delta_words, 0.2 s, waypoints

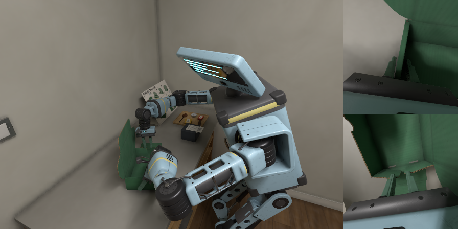R -160 672 936, 8 99 -12, -100 9 4, 28. L -171 729 676, -54 83 -13, 3 17 98, 25. Base. Camera 754, -1 44 90, 100 2 0

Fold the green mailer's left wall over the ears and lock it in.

R left 2 up 23 away 7 tipaway 1 cw 8 open 26 L left 3 down 9 away 2 tipaway 6 ccw 1 tipleft 2 close 25 B500500500
